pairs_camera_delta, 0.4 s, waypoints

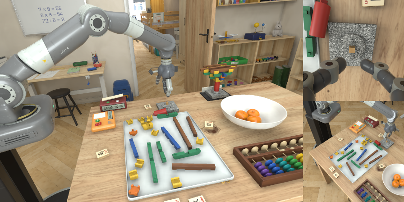R 92 -57 1064, 6 87 49, -20 -47 86, 23, tips 0 -24 176, 30 123 158, 0 22 178, -30 124 157. Base. Camera 552, -7 -89 -45

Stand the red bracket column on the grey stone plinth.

position x=-15 y=+20 z=-43 rotation rx=-3.8 ry=+11.2 rz=-0.2 grip=+19 thumb thumb_x=+0 thumb_y=-9 thumb_z=+0 index index_x=+0 index_y=+1 index_z=-1 middle middle_x=+0 middle_y=+9 middle_z=+0 ring ring_x=+0 ring_y=+1 ring_z=-1 | base forward=+0 left=+0 turn_left=+0.1
